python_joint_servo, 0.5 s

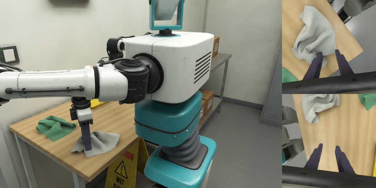R joints 90 26 -85 121 92 -95 23, 333 -58 139, 0 0 -100, 95 -30 0, 41. L joints 97 50 -113 134 81 -74 -40, 309 183 47, 0 1 -100, -83 56 0, 41. Torso joints 398. Base. Camera -230 632 536, 49 -78 -38, -85 -53 -1
right.servo_j([1.568, 0.448, -1.479, 2.105, 1.611, -1.650, 0.397])
right.gripper.move(0.041)
left.servo_j([1.695, 0.871, -1.977, 2.342, 1.410, -1.298, -0.693])
left.gripper.move(0.041)
torso.move(0.398)
base.move(0.000, 0.000, 0.000)

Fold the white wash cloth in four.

right.servo_j([1.566, 0.448, -1.480, 2.104, 1.609, -1.650, 0.396])
left.servo_j([1.626, 0.847, -2.040, 2.307, 1.301, -1.237, -0.681])
